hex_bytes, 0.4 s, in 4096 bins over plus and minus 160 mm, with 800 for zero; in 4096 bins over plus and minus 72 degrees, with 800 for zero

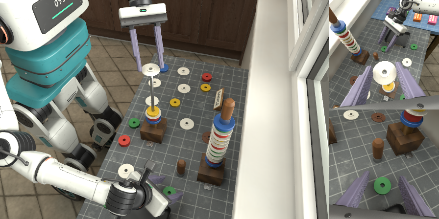R 19 821 374, 45 77 45, 71 0 -71, 67. L -40 534 619, 15 76 -63, -97 0 -23, 53. Base. Camera 870, 0 76 65, 100 0 0

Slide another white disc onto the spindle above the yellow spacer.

74D7FC8CE8008008007967E17F8844800800800A90800800800
